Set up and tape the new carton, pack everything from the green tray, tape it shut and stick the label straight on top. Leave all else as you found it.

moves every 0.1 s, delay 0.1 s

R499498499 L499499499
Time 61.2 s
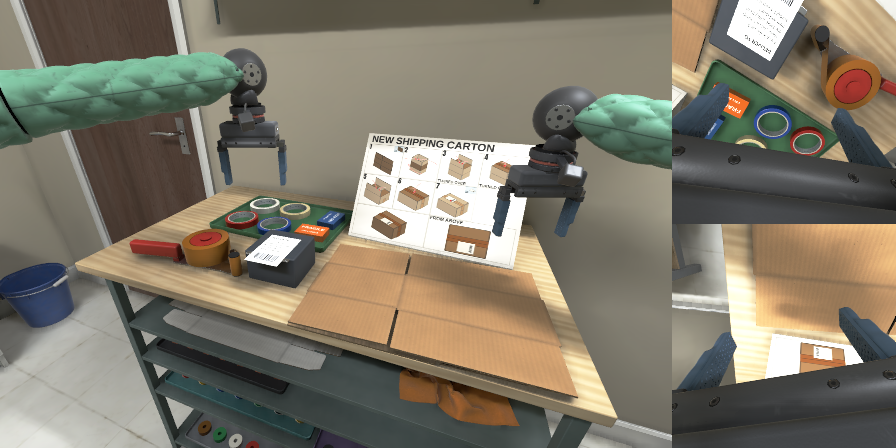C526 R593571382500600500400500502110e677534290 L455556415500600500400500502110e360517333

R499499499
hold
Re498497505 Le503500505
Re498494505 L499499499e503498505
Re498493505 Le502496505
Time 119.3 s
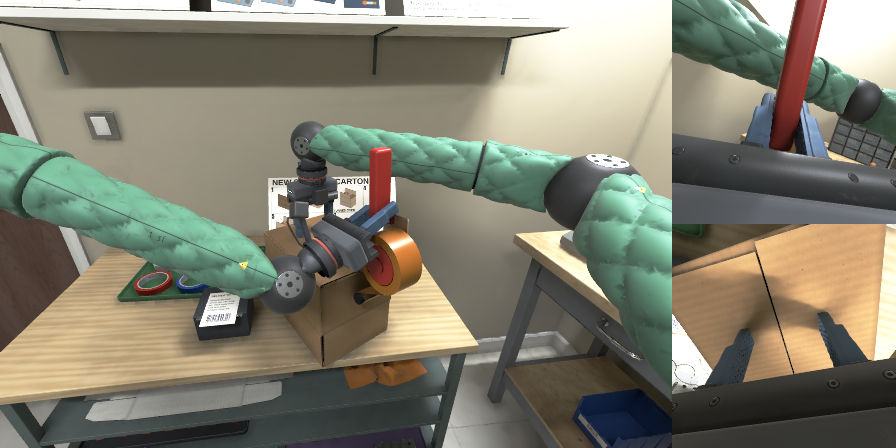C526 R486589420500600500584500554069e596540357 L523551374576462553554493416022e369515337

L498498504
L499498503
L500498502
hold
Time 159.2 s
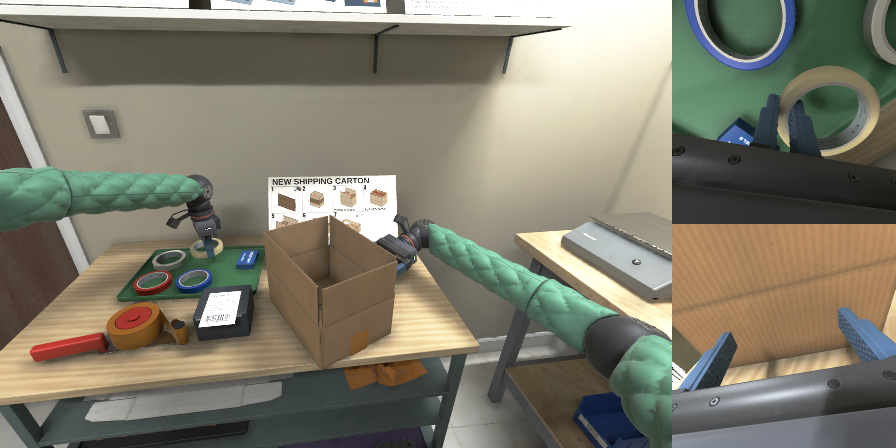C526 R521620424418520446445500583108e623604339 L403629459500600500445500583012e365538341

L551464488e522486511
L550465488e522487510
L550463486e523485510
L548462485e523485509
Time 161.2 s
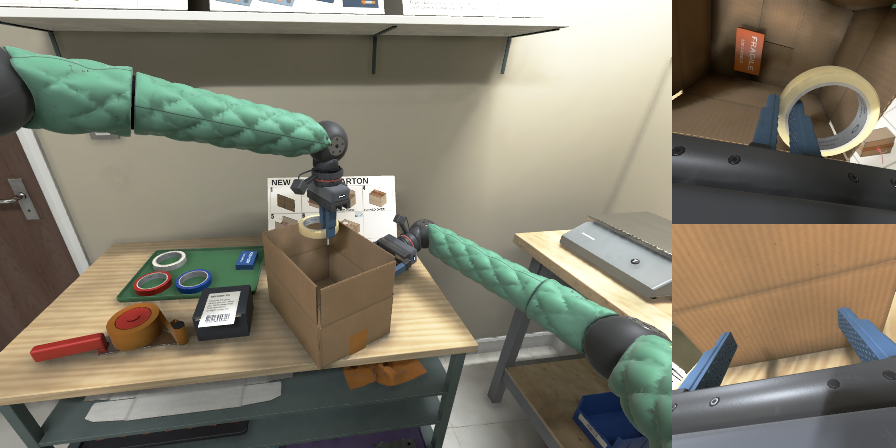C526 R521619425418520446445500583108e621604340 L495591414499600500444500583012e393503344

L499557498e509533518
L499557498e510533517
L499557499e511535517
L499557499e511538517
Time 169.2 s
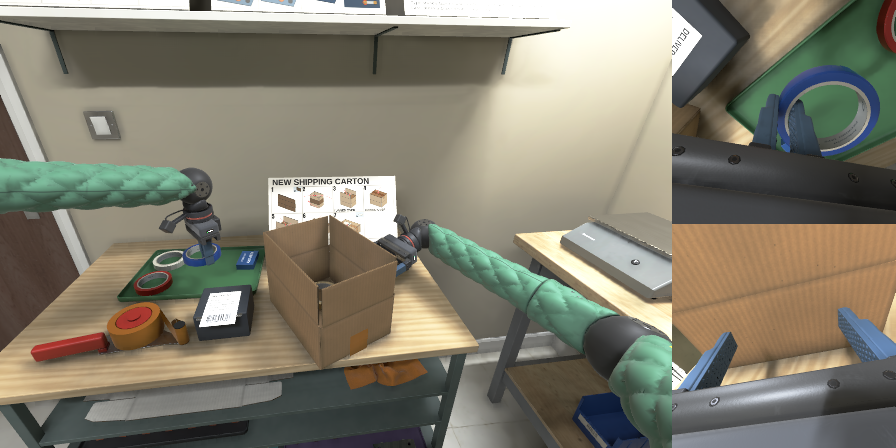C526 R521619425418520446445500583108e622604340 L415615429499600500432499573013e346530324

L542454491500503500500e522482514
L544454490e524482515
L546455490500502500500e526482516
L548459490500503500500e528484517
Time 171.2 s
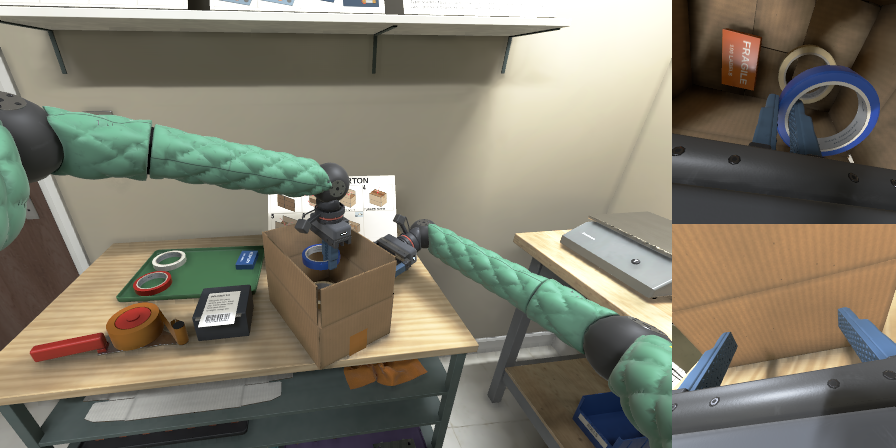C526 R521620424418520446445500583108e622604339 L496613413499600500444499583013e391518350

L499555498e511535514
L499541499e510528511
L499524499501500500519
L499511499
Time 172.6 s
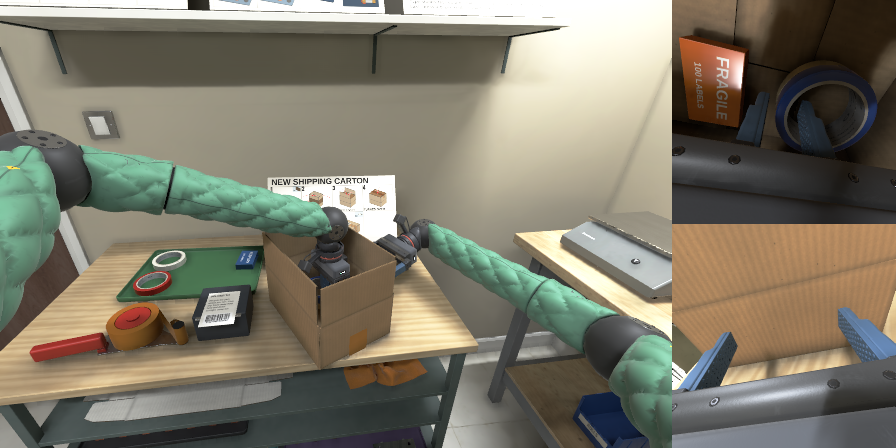C526 R521619424418520446445500583108e622604339 L495636413499600501444499583032e394531354

hold
L499473499
L499448499499500499500e498483495
L499434498e497475492
L500435498e500477493
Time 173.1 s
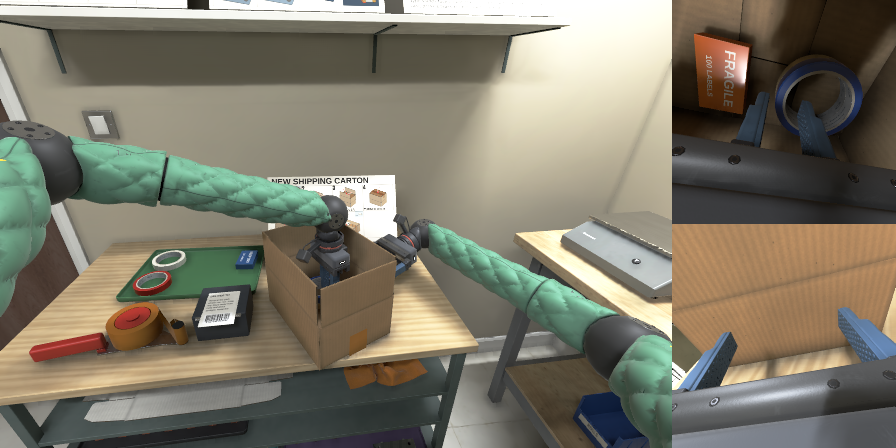C526 R521620424418520446445500583108e622604339 L495626413500600500444500583032e392526352

L500437499e501479493
L499437500e502480493
L493443501e499484493
L486448504e495488493
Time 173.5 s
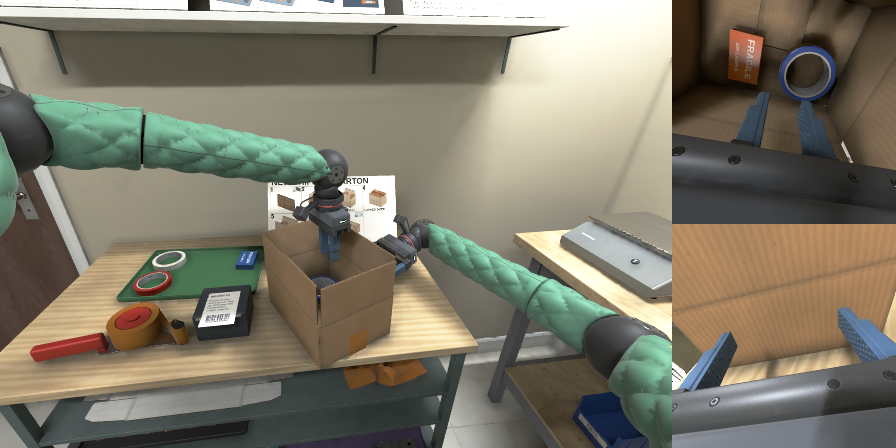C526 R521619424418520446445500583108e622604340 L495599413500600500444500583032e390513348

L470464509e487496493
L456478514e479504492
L445490517e475510492
L441494520e475512492
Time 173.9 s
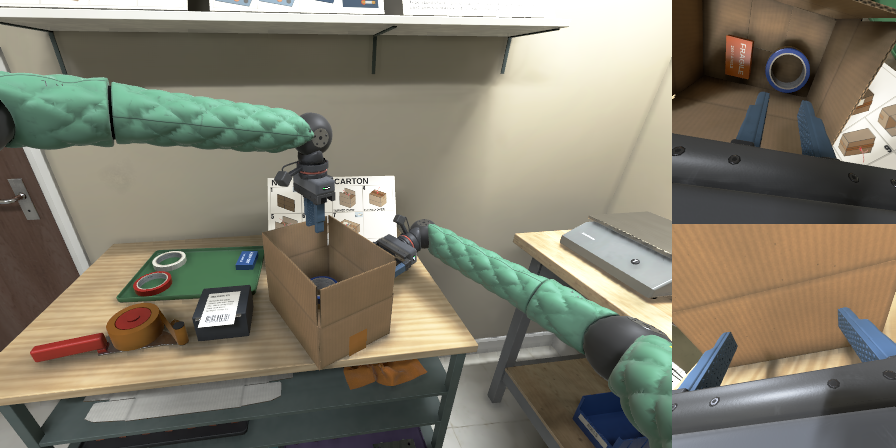C526 R521620424418520446445500583108e621604340 L484584417500600500444500583032e382509342

L439498520e475514492
L441500519500500500500e478515493
L440503519e480516494
L442505519e483517496
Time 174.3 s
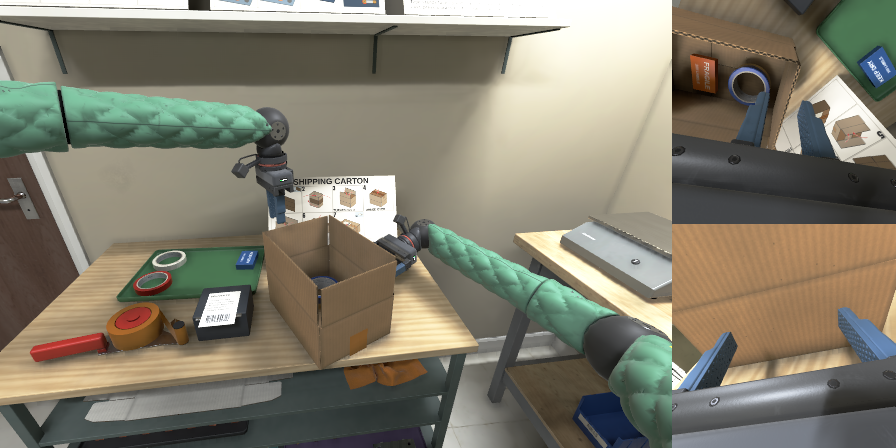C526 R521620424418520446445500583108e622604340 L460583426501600500444501583032e370512336

L443508519e485519498
L443511519e487519499
L443515519e490520501
L445517519e493520502
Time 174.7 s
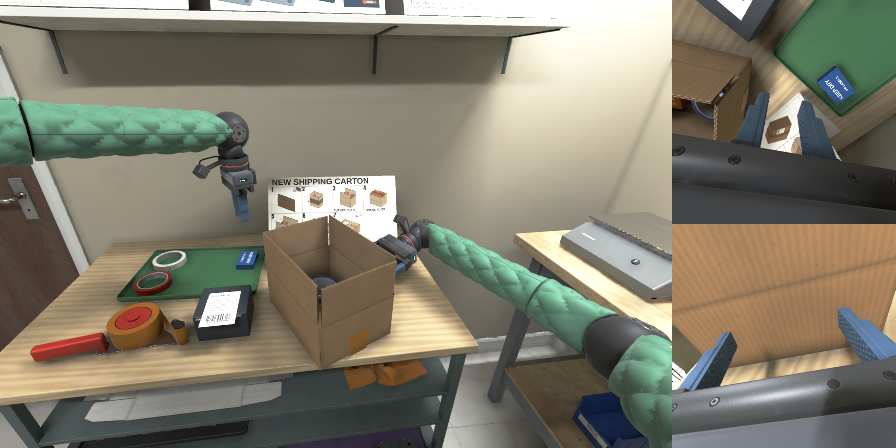C526 R521620424418520446445500583108e622604340 L436587434501600500444501583032e360518332

L446520518e494521503
L448522517e497522506
L447525517e498524507
L449526517e501524509
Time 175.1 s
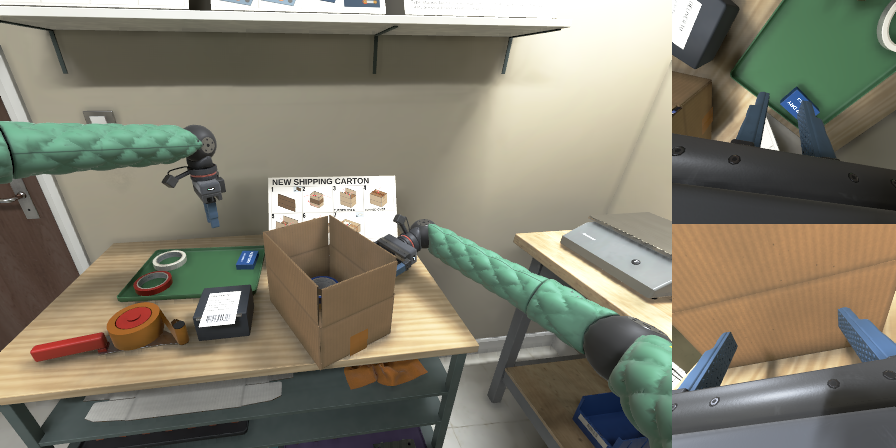C526 R521619424418520446445500583108e622604340 L412596443501600499444501583032e354524329

L450528517e503525510
L451529517e506525512
L452530516e508527514
L451531516e510530516
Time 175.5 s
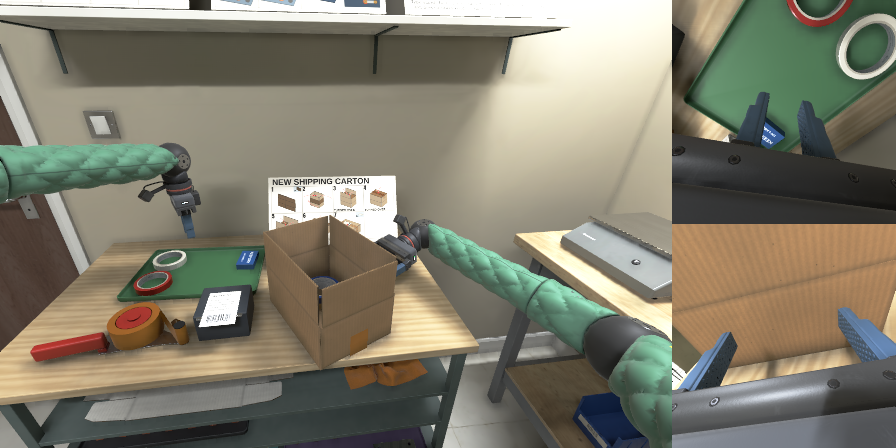C526 R521620424418520446445500583108e623604340 L391608451501600499444501583032e352532330

L452532516e513532518
L455531515e516531519
L473518508e515520516
Le513511513
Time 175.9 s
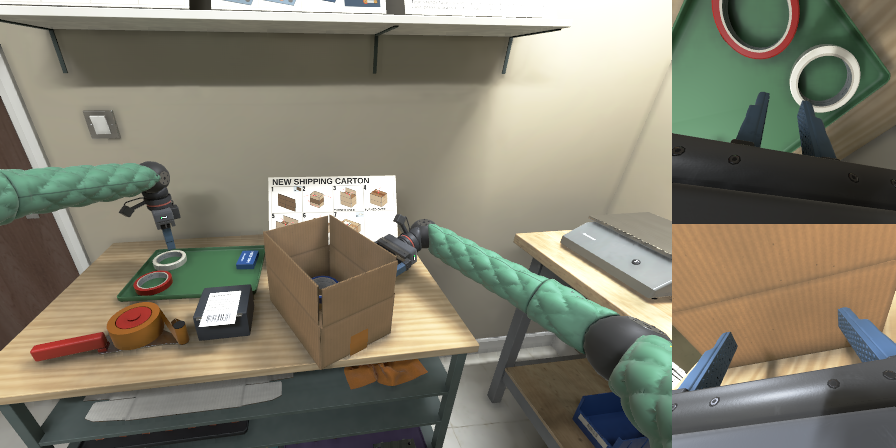C526 R521619424418520446445500583108e623604339 L371622458501600499444501583032e353542333

hold
hold
L501497499
hold
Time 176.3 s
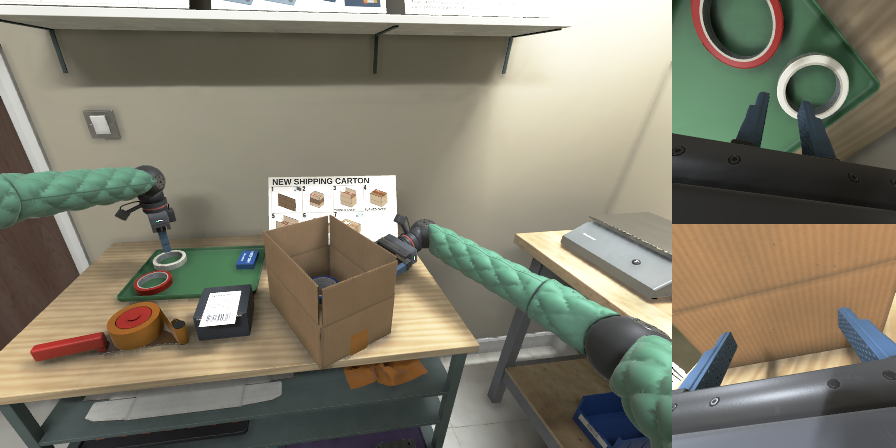C526 R521619424418520446445500583108e623604339 L368624458501600500444500583032e353543333

L501499500
L503498499
hold
hold
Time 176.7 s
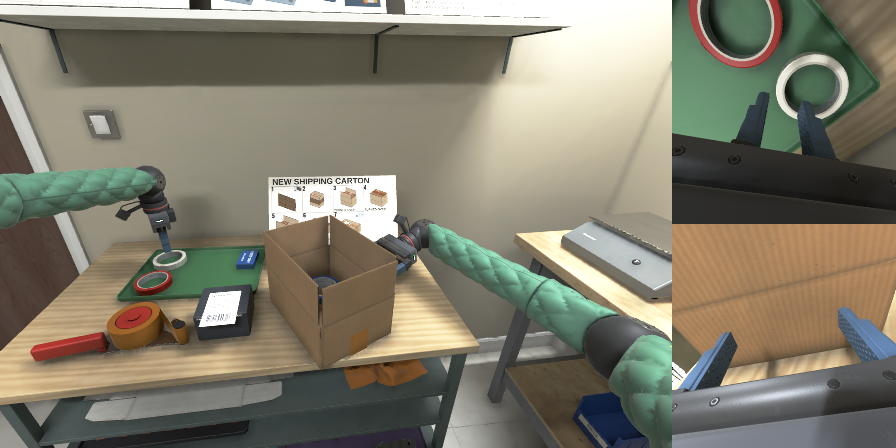C526 R521619424418520446445500583108e623604339 L368624459501600500444500583032e353543333

hold
hold
L501517498
L501536497
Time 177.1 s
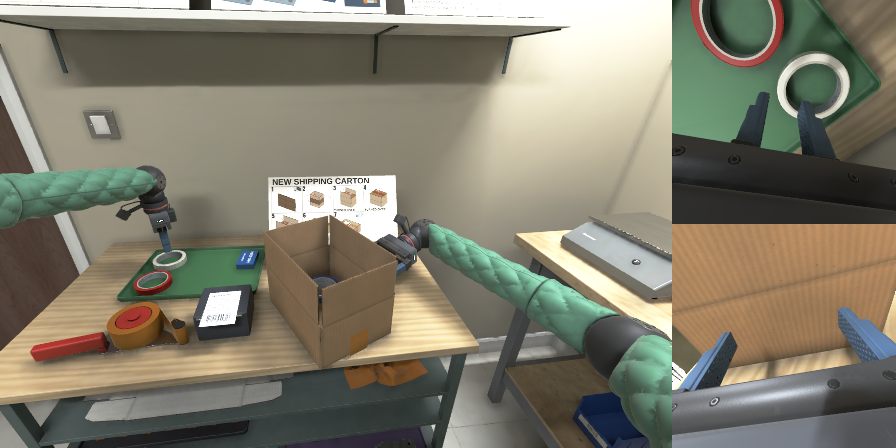C526 R521619424418520446445500583108e623604339 L368624459500600500444500583032e353543333

L501543496
L501534498e514523513
L500519498
L501505498
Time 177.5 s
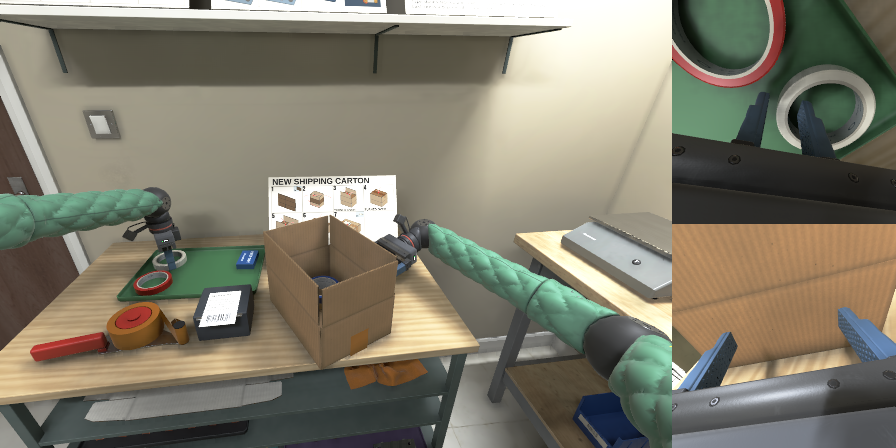C526 R521620424418520446445500583108e623604339 L369641458501600500444501583032e354551334

hold
L501497498500500501476
hold
L501498499500500500500
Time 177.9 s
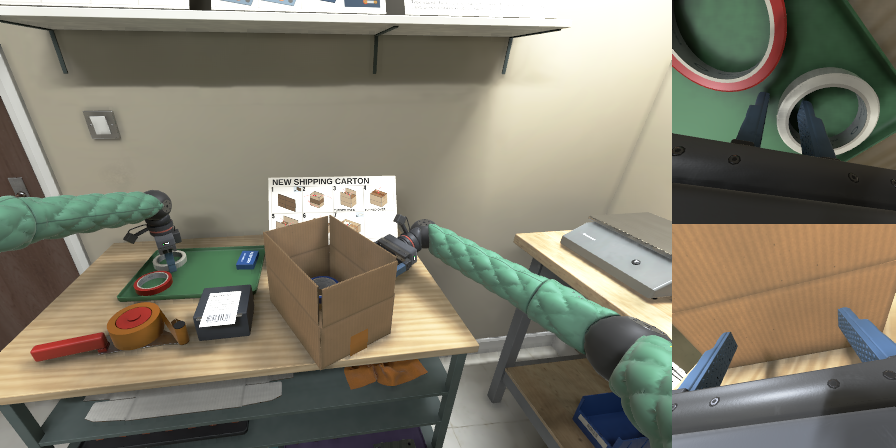C526 R521619424418520446445500583108e623604339 L368642458500600500444500583028e354551335

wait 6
L501498498
hold
hold
L504476497
L509455495
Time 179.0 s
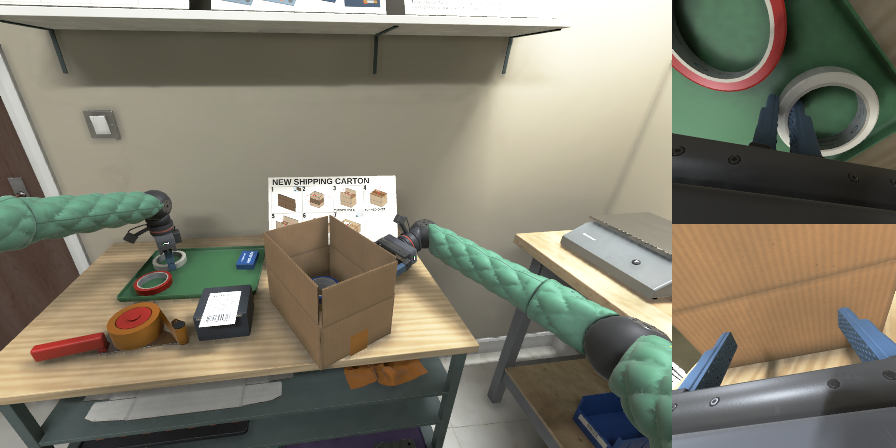C526 R521620424418520446445500583108e623604339 L368642458500600500445500583013e354551335

L523448491e505481502
L536455486e507480503
L546459484e509480504
L549461483e509483504
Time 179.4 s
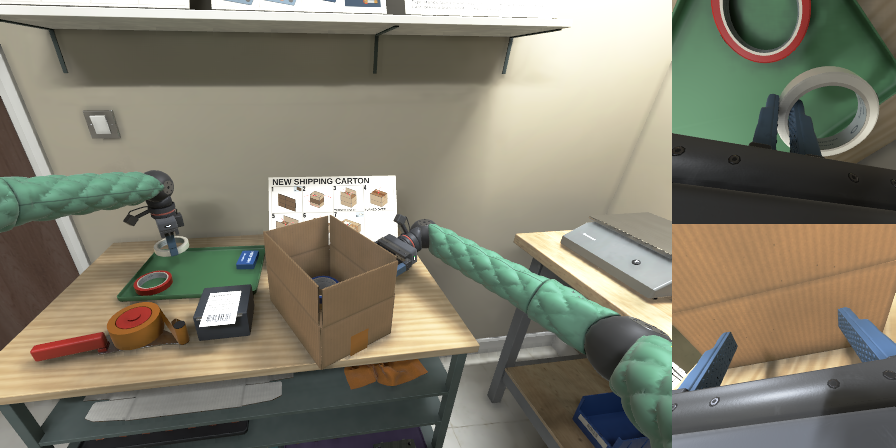C526 R522619424418520446445500583108e623604339 L377624455500600500444500583013e351541331

L548465483e511485506
L549464482e512485507
L550465481e514485508
L551467481e516485509
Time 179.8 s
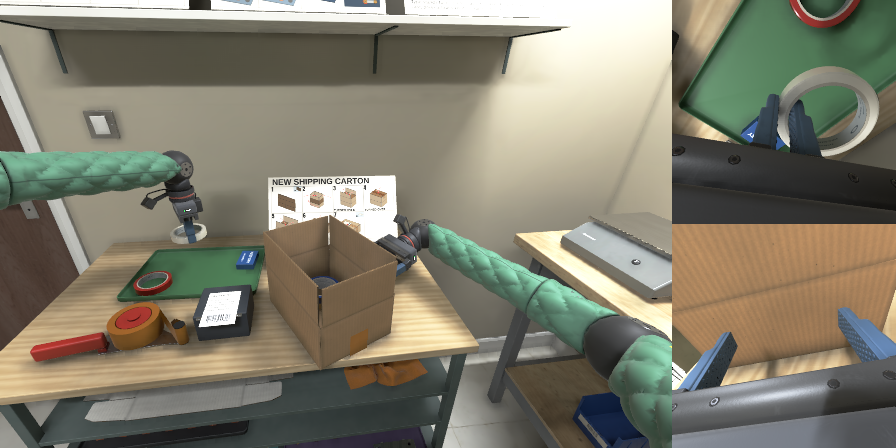C526 R521620424418520446445500583108e623604339 L397610448500600500444500583013e352532329

L552468481e518486511
L552469481e519488512
L553471481e521488513
L554474481e523489514
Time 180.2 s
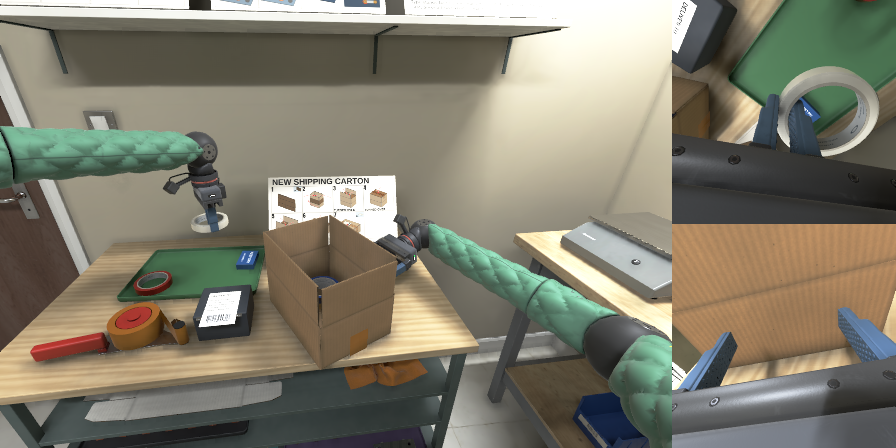C526 R521619424418520446445500583108e622604340 L418597440500600500444500583013e355523330

L556476480e525489515
L555479480e526490516
L555481480e528491517
L557485480e530492518
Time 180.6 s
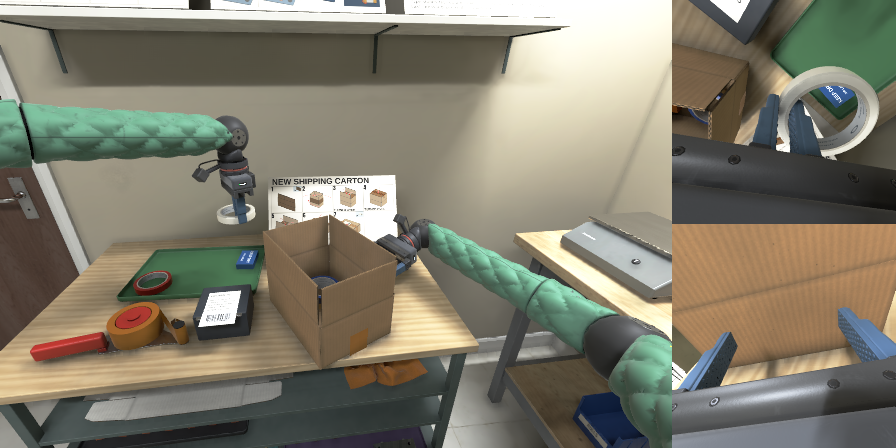C526 R521619424418520446445500583108e622604340 L441587432500600500444500583013e362516332

L558488479e532494519
L557489479e533493518
L558492478e536494519
L557495479e536496519
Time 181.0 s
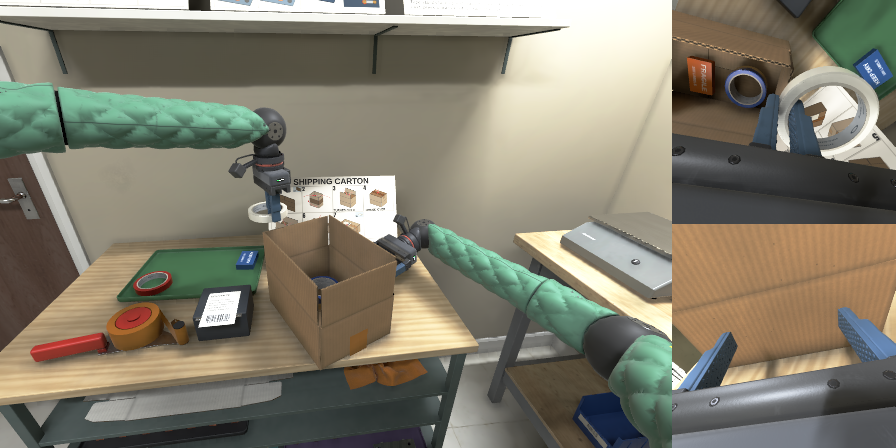C526 R521620424418520446445500583108e622604340 L465583424500600500444500583013e372511337

L556499479e537499519
L553503480e537502519
L542515484500500500504e531508518
L529527488e524515518
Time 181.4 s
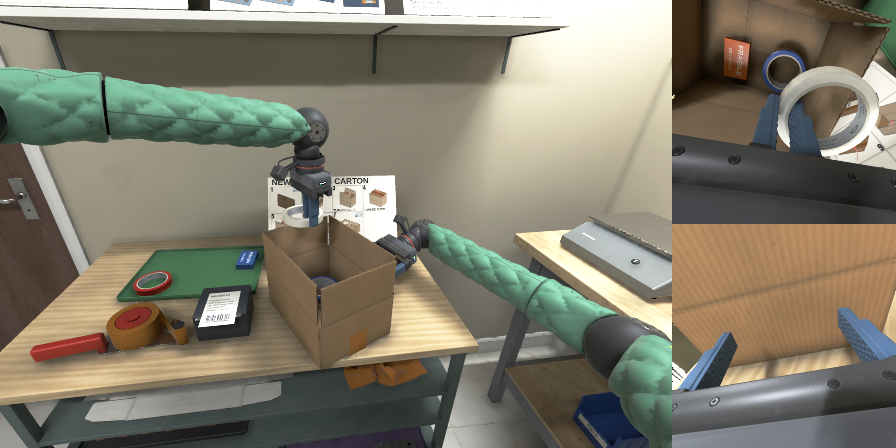C526 R521620424418520446445500583108e622604340 L488582416500600500444500583013e385507343

L514542493e515524517
L504552497e510530516
L499557499e507533515
L499558499e509535516
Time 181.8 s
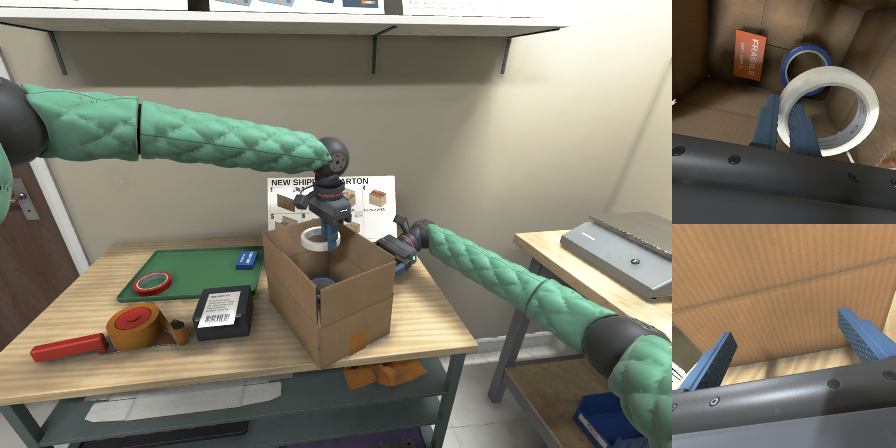C526 R521620424418520446445500583108e621604340 L496599413500600499444500583013e390513348

L499556499e509534515
L499554498e509534514
L499542498e510529512
L499527499501500500519e507521508
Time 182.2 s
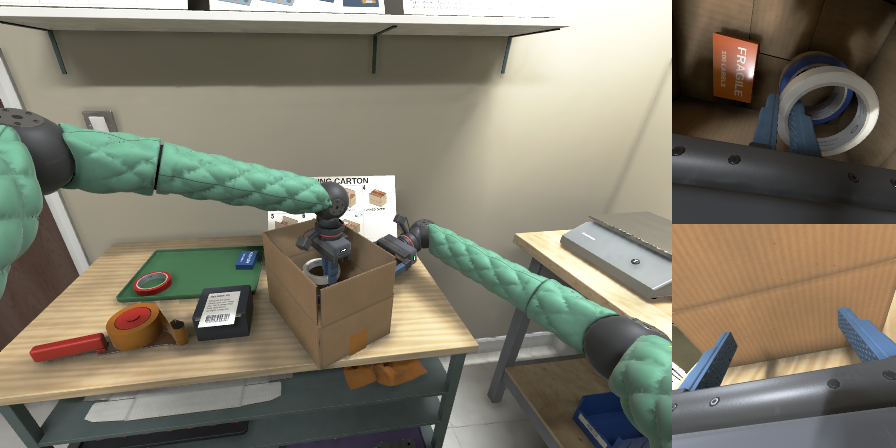C526 R521620424418520446445500583108e622604339 L496624412500600499444500583013e392525352

L499510500
L499501499
hold
hold
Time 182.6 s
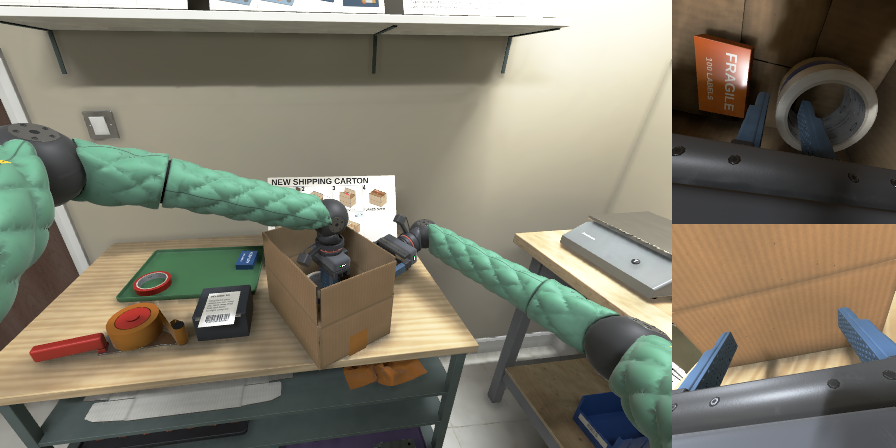C526 R521620424418520446445500583108e622604339 L496631412500600500444500583032e393528353

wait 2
L499499499
L498499499
L498499500
hold
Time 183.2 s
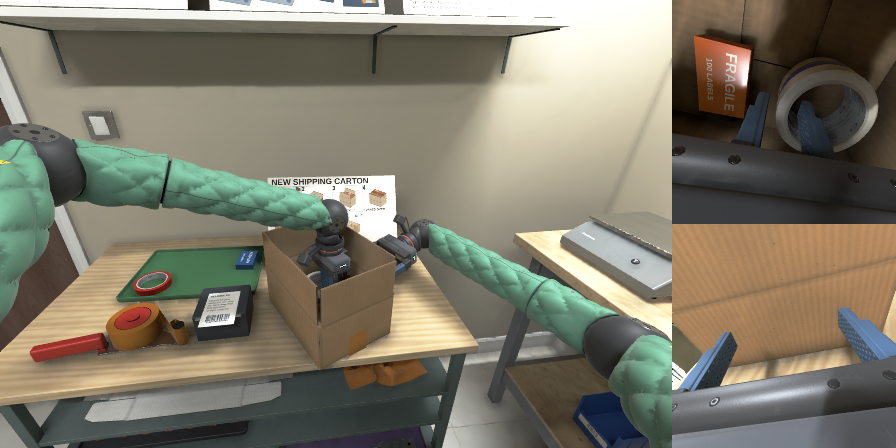C526 R521620424418520446445500583108e622604339 L496631413500600500444500583032e393528354

L499499499
hold
L499494499
L499473499
L499451499e501484496
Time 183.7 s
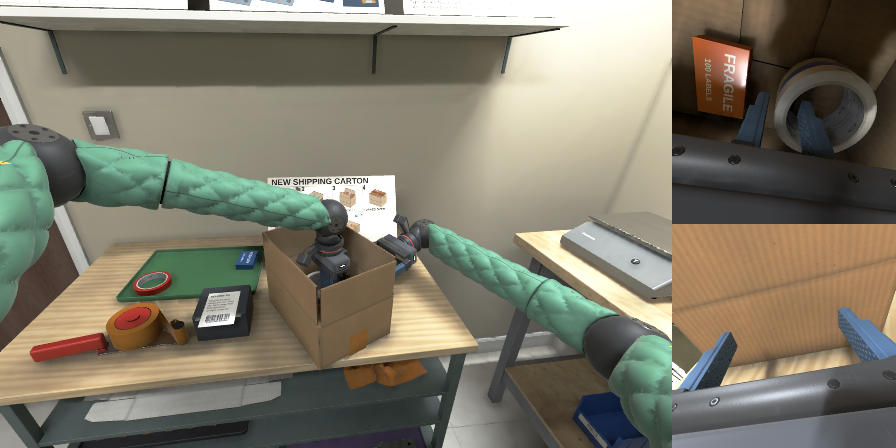C526 R521620424418520446445500583108e622604339 L495631413500600500444500583032e393528353

L499439499e500477493
L499437498e501478493
L499439498e501481494
L499439501500499499536e502481494
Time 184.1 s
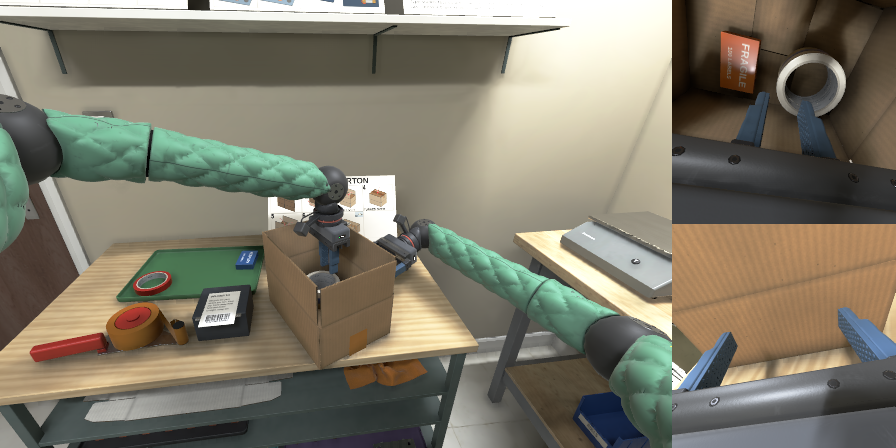C526 R521619424418520446445500583108e622604340 L495608413500600500444500583032e390517349

L492446506500497499500e501484494
L484455511500494500500
L471468521499489500500
L460480529500484500500e493504499
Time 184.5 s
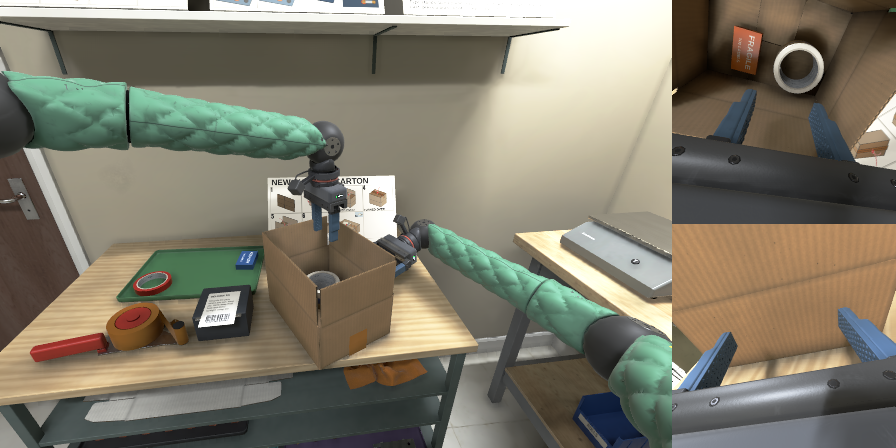C526 R521620424418520446445500583108e622604340 L492586415500600500441500581067e388508345

L454490534500482500500e493507500
L452495535500482500500e495509502
L453502535500482500500e496514504
L453507535501482500500e498516506
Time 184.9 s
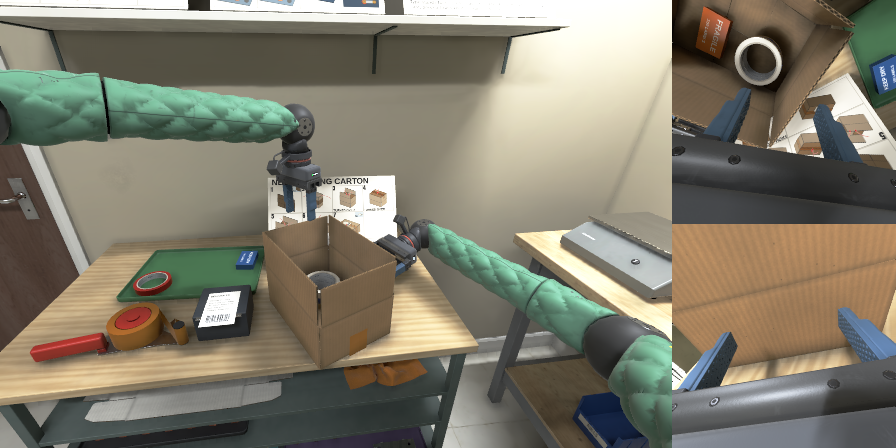C526 R521620424418520446445500583108e622604340 L475581429501600499423501564068e383508342

L454515533501482501500e500519508
L457521530500483500500e502522510
L459528528500484500500
L461533527501485500500
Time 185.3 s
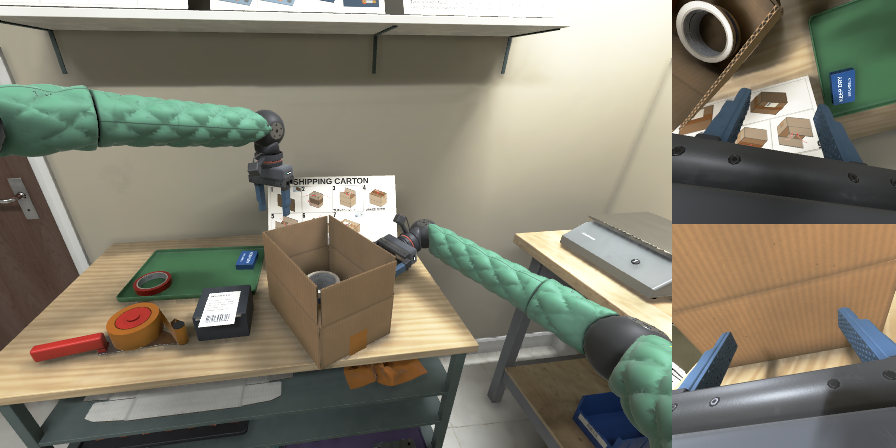C526 R521619424418520446445500583108e622604340 L456587444501600500409501542068e379513342

L463537526501485501500
L466539525500486501500e512531516
L468541525500486500500e515533518
L470541525501486500500e516536518
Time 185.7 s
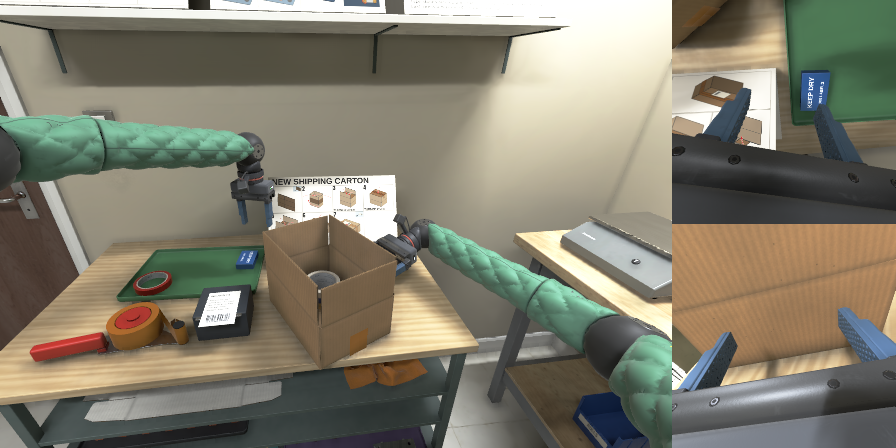C526 R521619424418520446445500583108e622604339 L440603455500600499402500521068e379523345

L470544525501486500500e519539519
L473541523501488501500
L483525513501492501500
hold
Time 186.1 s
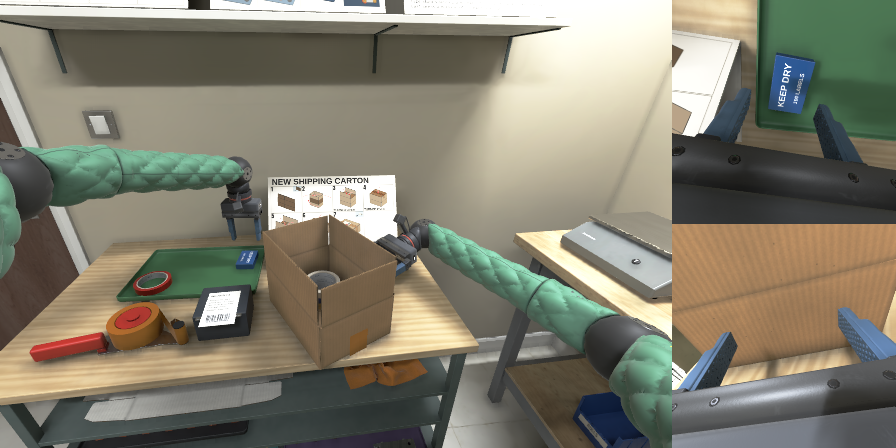C526 R521619424418520446445500583108e622604339 L428621466500600500400500501068e382535350

hold
hold
L501498499
hold
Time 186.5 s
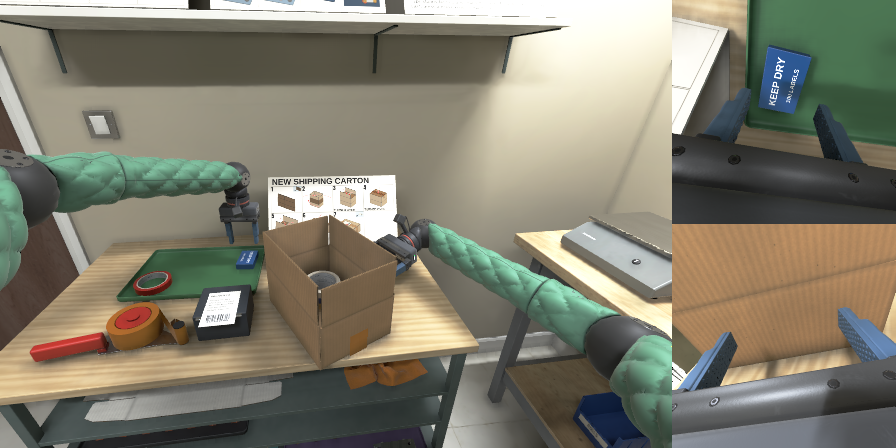C526 R521619424418520446445500583108e623604339 L426624467500600500400500499068e382536350

L501506500
L500518499
L500527499
L500529499e516526511
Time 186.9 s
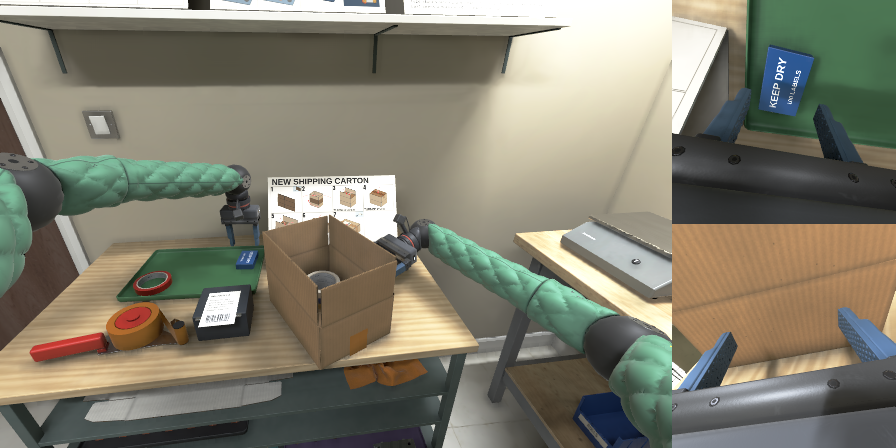C526 R521619424418520446445500583108e622604339 L426627468500600500400500499068e382539351

L501526499500500500500e517525511
L500525499e516526510
L499518498e514523509
Le513516508
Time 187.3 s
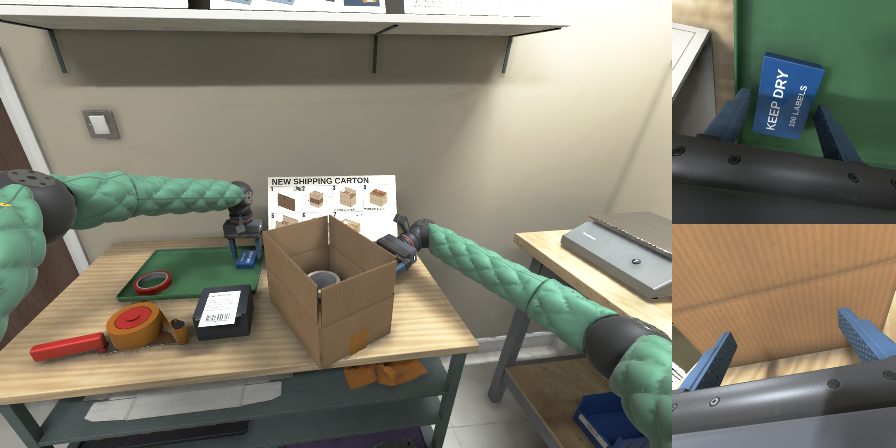C526 R521619424418520446445500583108e622604339 L426640468500600500400500499068e384545353

L500500498
hold
L500498499500500500483
hold
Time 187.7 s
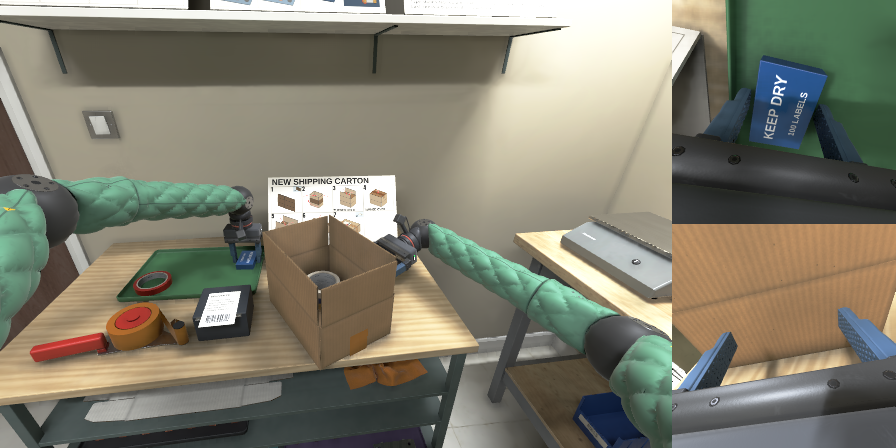C526 R521619424418520446445500583108e622604339 L426642468500600500400500499068e384546353

hold
hold
hold
hold
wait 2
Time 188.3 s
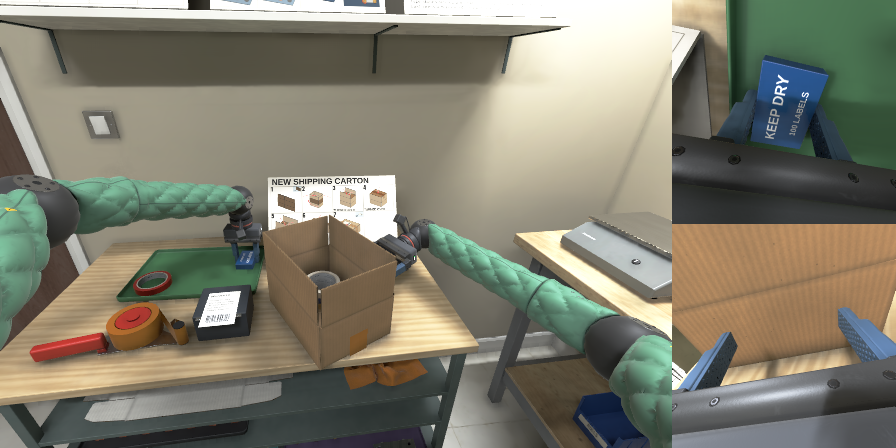C526 R521620424418520446445500583108e622604339 L426642468500600500400500499053e384546353

hold
hold
L501497498
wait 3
L502476497
L504454494500501500500e505486500
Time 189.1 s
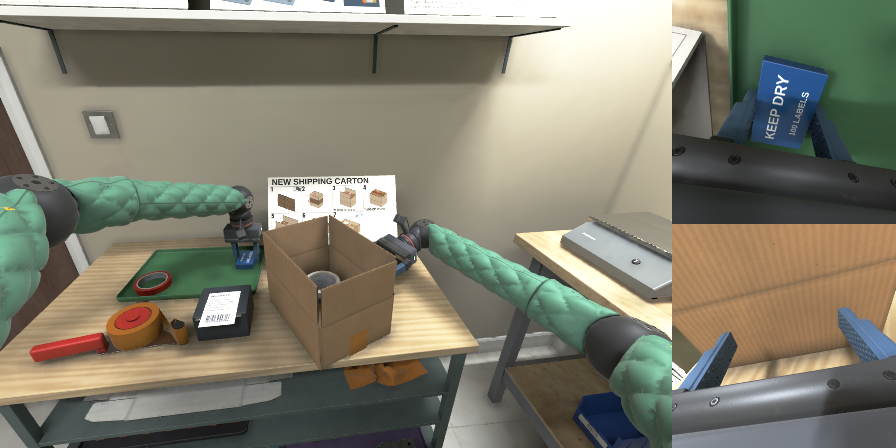C526 R521620424418520446445500583108e622604339 L426642467500600500400500499053e384546353

L510442486500506500500e501476496
L518446477500511500500e499477495
L522448472500513500500e497478494
L523450471500513500500e498479494
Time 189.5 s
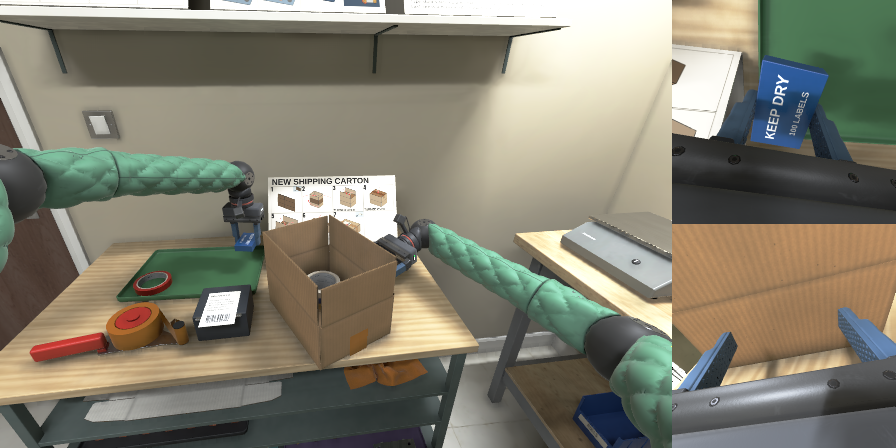C526 R521619424418520446445500583108e622604339 L432619461500600500400500509053e379533349

L525451470499514500500e501478494
L526454470499515500500e503482496
L530455471499520500500e505485497
L533458470500525500500e507487499
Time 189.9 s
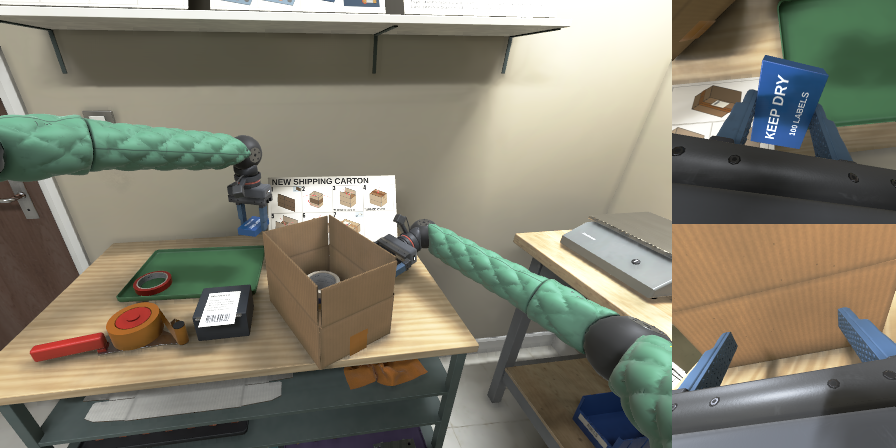C526 R521619424418520446445500583108e622604339 L442600449500600500405500530053e375521343

L537461469500528500500e509489501
L539464468499528500500e511491503
L542470467499523500500e514492505
L544477466499516500500e516492505
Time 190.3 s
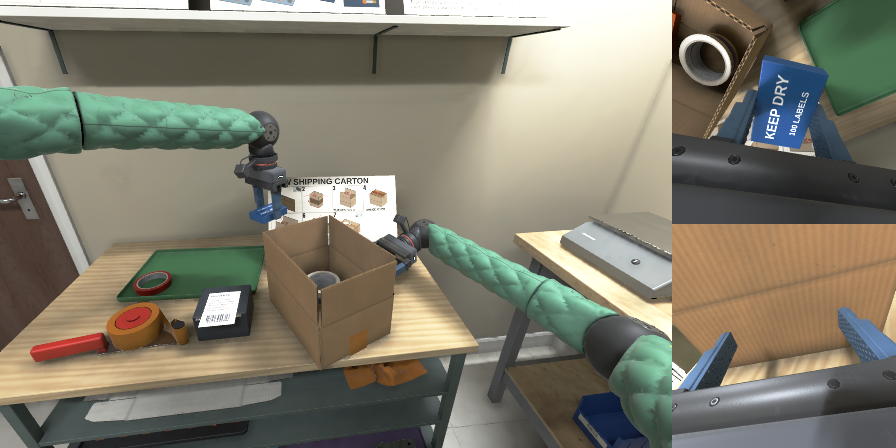C526 R521620424418520446445500583108e622604340 L458585436500600500424500565053e375513340

L545485465500506500500e518492506
L545491464500499500500e520493507
L548496461500497499500e522494509
L547498461e523496510
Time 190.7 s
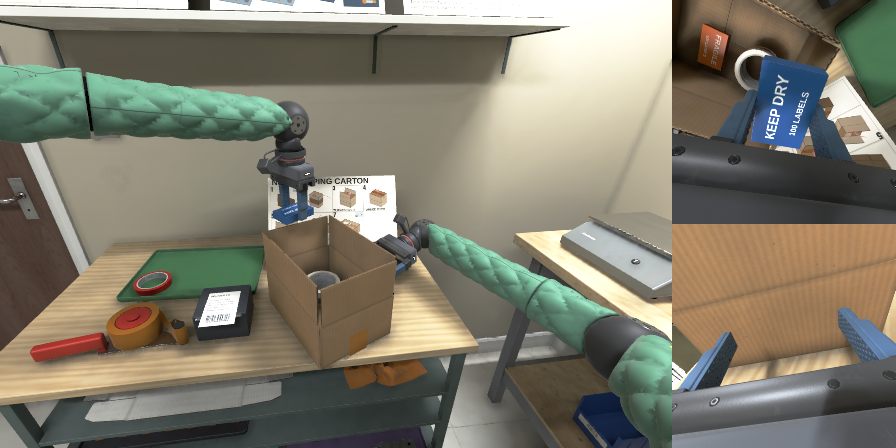C526 R521619424418520446445500583108e622604340 L477579422500600500429499570053e379506339

L546500461499505500500e524498511
L547503461499511500500e526502513
L542509466500513500500e524506514
L536517470500513499500e523510515
